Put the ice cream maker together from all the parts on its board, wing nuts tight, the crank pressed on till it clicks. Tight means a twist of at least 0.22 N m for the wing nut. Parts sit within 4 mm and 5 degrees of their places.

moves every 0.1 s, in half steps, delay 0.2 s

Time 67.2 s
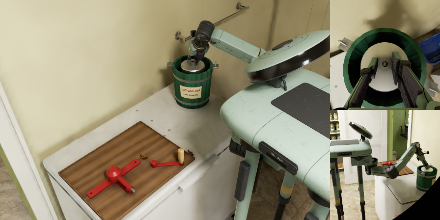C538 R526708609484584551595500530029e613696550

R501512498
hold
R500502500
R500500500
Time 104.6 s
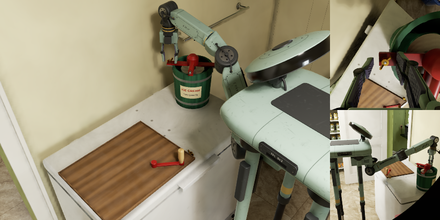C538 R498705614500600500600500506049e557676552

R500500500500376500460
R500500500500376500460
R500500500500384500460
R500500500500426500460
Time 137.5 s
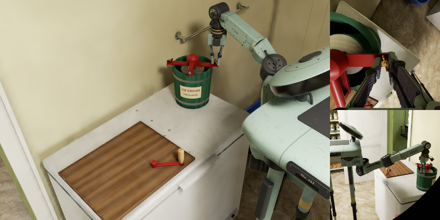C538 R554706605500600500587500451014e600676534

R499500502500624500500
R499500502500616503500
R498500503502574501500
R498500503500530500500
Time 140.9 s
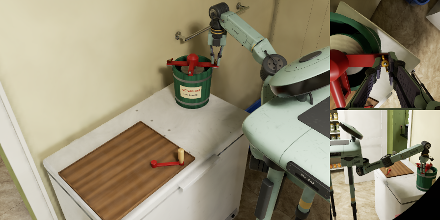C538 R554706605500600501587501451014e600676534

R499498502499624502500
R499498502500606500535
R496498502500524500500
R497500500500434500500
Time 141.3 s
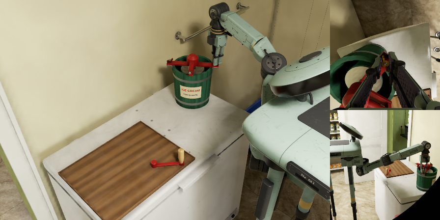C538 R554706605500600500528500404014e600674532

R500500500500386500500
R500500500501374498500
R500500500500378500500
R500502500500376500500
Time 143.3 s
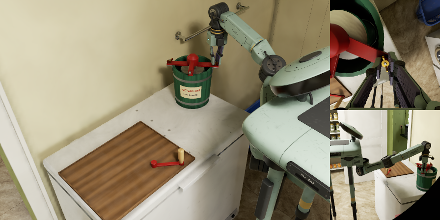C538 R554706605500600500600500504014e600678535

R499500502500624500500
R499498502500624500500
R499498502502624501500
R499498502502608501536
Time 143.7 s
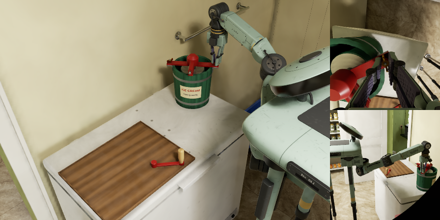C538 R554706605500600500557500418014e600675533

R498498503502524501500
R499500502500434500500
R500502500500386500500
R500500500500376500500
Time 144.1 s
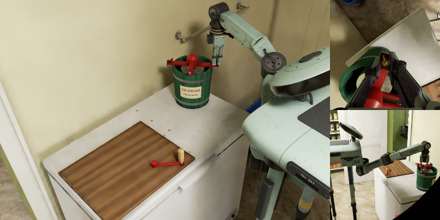C538 R554706605500600501529501404024e600674533

R500500500500374500500
R498500499501378498500
R498500499501374498500
R500500500500378500500
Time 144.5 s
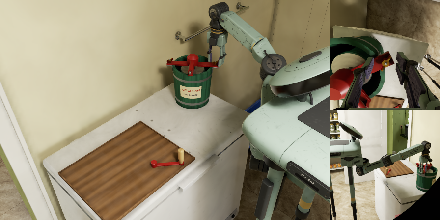C538 R554706605500600501596501473050e600677534

R500500500500378500500
R501500498500376500460
R501500498501376498460
R500500500501386498460
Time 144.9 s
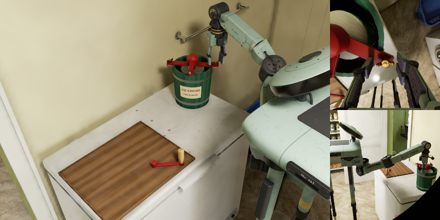C538 R554706605499600500587500549050e600679536

R500500500500428500460
R500500500500480500463
R500502500500544500500
R497500500500594500500
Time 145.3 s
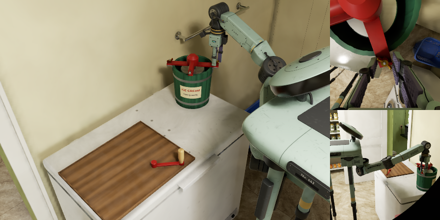C538 R554706605499600501540500592026e601681536

R499500502500620500500
R502500501500626500500
R502500501499628502500
R500500500499624502500
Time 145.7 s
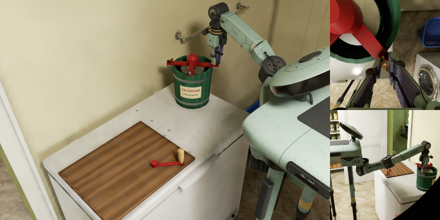C538 R554706605500600501588500548014e600679535

R499500502500622500500
R499500502500624500500
R499500502500626500500
R499500502500626500500
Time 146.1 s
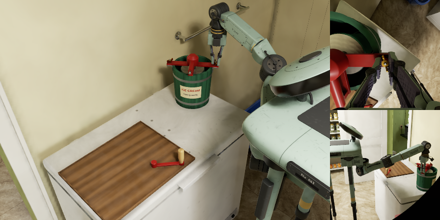C538 R554706605500600500592500461014e600677534

R499500502500622500500
R499500502500616500500
R498498503502574501500
R498498503502532501500
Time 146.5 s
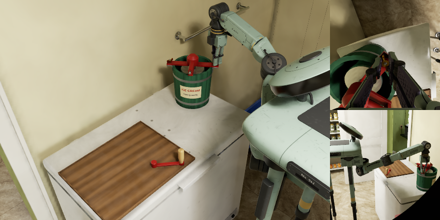C538 R554706605500600500528500404014e600674533

hold
hold
R500500500500500500500
hold
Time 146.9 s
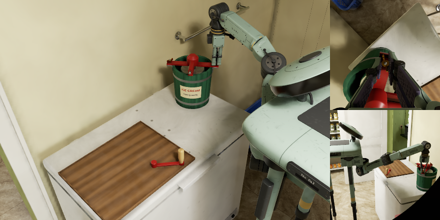C538 R554706605500600500504500400014e600674532

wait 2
R499500502502448501536
R498500503502398501500
R498500503500376500500
R497500500500376500500
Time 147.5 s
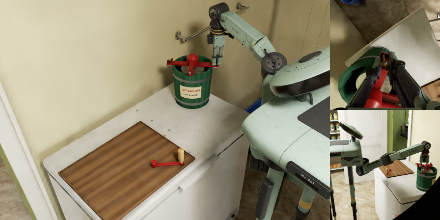C538 R554706605499600501549501413022e600675533

R498500499501376498500
R501500498501376498500
R500500500501378498500
R500500500500378500500
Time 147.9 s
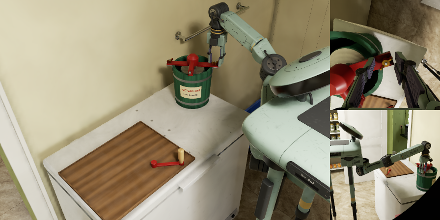C538 R554706605500600501596500473050e600677534

R501500498500378500500
R501500498500378500460
R500500500501378498460
R500500500501386498460
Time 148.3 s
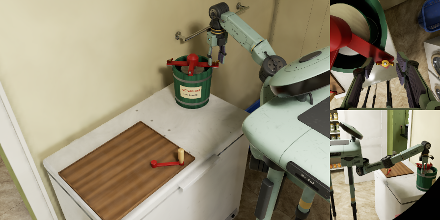C538 R554706605499600500581500558050e601680536

R500500500501424498460
R500500500500478500462
R500500500500544500500
R498502499499596502500
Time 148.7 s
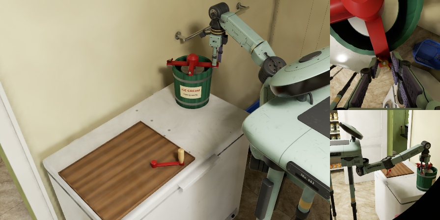C538 R554706605500600501541499591023e601681536

R499500502499622502500
R500500503499626502500
R500500503500624500500
R499500502500626500500
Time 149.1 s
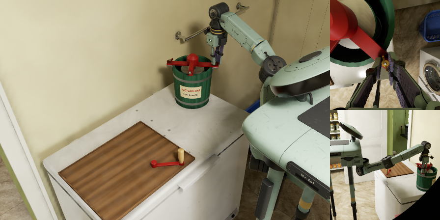C538 R554706605499600500592501538014e601679535

R499500502500624500500
R499500502500622500500
R499500502499626502500
R499500502499624502500
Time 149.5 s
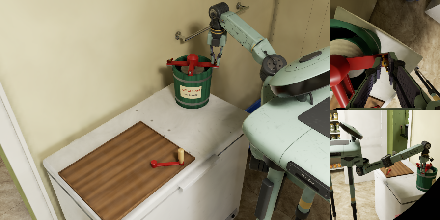C538 R554706605500600501587500450014e600677534

R499500502500624500500
R499500502500606500535
R498500503502522501500
R498500503502434501500
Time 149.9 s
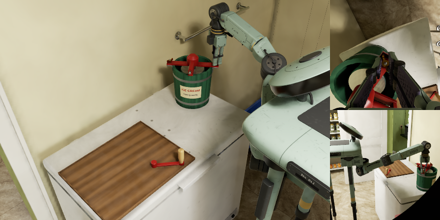C538 R554706605500600500520500402015e600674533

R500500500500386500500
R498500499501378498500
R498500499501376498500
R501500498501374498500
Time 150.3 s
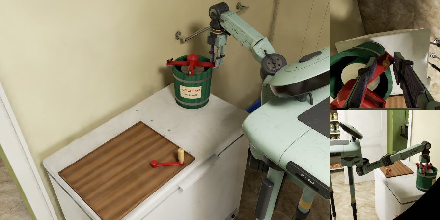C538 R554706605499600501574501433046e600676534

R500500500500376500500
R500500500500376500500
R498500499501374498500
R501500498501374498460
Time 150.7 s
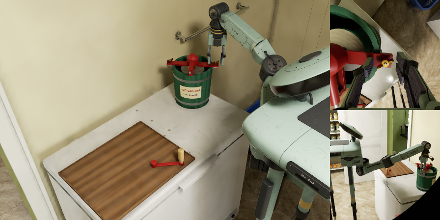C538 R554706605499600501599501516049e601679535

R501500498501378498460
R500500500500388500460
R500500500498426499460
R500500500498470499463
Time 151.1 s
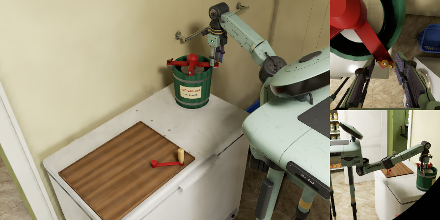C538 R554706605499600501544500590033e601681536

hold
R497500500502500501500
R499500502
R500500503
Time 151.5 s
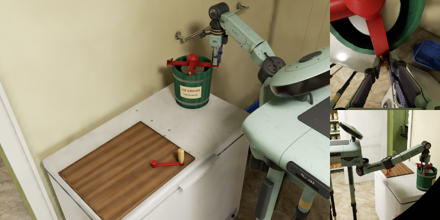C538 R554706605500600500539500592014e601681536

hold
hold
R500500503500550500500
R500500503500600500500
R500500503500622500500
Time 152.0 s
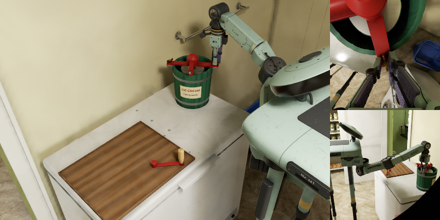C538 R554706605499600500541500591014e601681536

R500500503500626500500
R500500503500626500500
R500500503500628500500
R500500503500626500500
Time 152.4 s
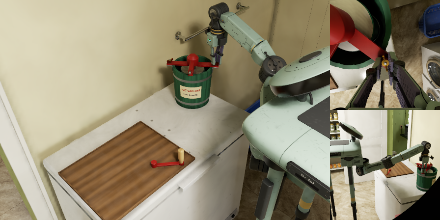C538 R554706605500600500596500529014e600679535

R500500503500624500500
R500500503502626501500
R500500503502624501500
R500500503500612500500
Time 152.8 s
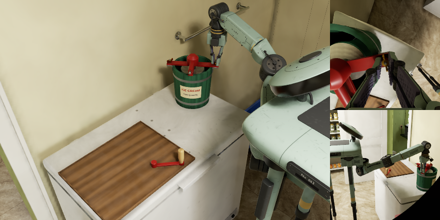C538 R554706605500600500583500444014e600676534

R499500502500594500500
R499500502500576500500
R499500502502556501500
R498500503502532501500
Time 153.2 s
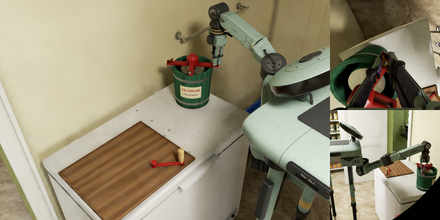C538 R554706605500600500524500403014e600675533

hold
hold
R498498503500504500525
hold
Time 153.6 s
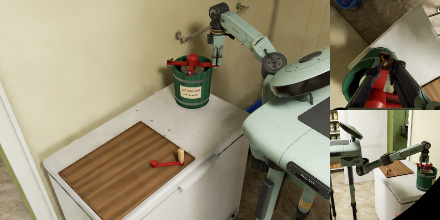C538 R554706605500600501507501400015e600674533

hold
hold
hold
hold
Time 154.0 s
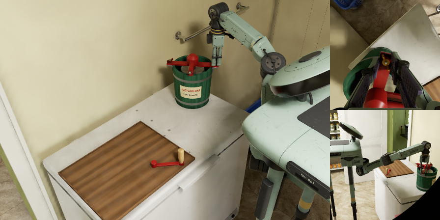C538 R554706605500600500506500400034e599674533

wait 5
R501500498
hold
hold
hold
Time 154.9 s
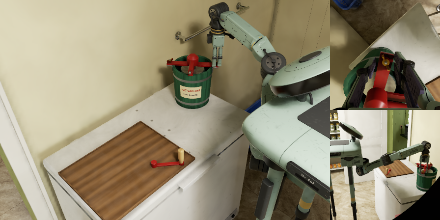C538 R554706605500600501505501400040e600674533

R500478500500498500512
R498456496502492501500
R484448478500474503500
R470458460499456502500
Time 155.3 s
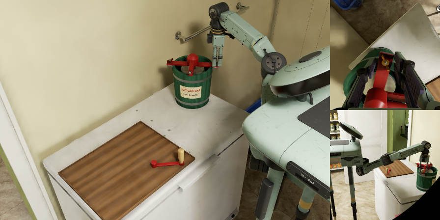C538 R554703605500600501506501400044e598673532

R462474448498442503500
R459482441498436506500
R459490441498434509500
R461494445499436512500
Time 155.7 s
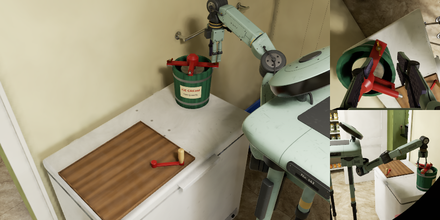C538 R548695596497600500539501408052e600670530

R463498449501434516500
R465498450501434518500
R467498454504436518500
R467500454505436519500
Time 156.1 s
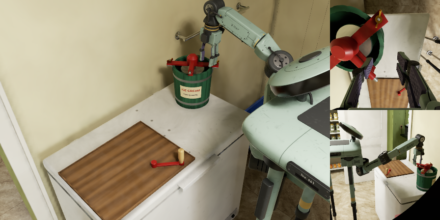C538 R540694585489599498577507436052e606671529

R470500457507438520500
R469500458507438520500
R470502460510438520500
R469502458513438520500
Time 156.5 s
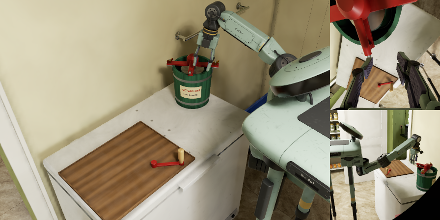C538 R533694575477597495595521478052e611676530

R473502459514438518500
R472502458517438518500
R470504460518438516500
R470504460519438515500e494540521
